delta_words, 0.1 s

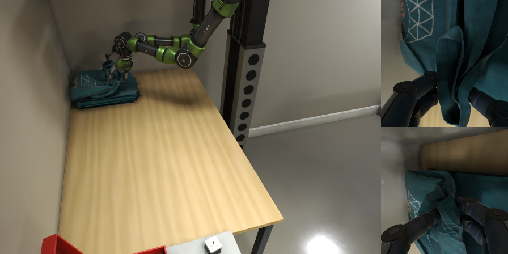R -479 754 1493, -63 75 -18, 69 65 30, 3, tips 0 -7 142, 12 14 145, -12 12 145. L -423 757 1305, -63 75 -19, 72 66 22, 3, tips 0 21 143, 12 0 144, -12 3 145. Base. Camera 1716, 1 64 77, 100 -1 0

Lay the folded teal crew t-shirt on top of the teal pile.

R right 3 down 3 away 2 tipaway 0 close 3t500525484i500476489m500478489 L right 3 down 3 away 1 tipaway 0 close 3t500472486i500521487m500523485 B500500500
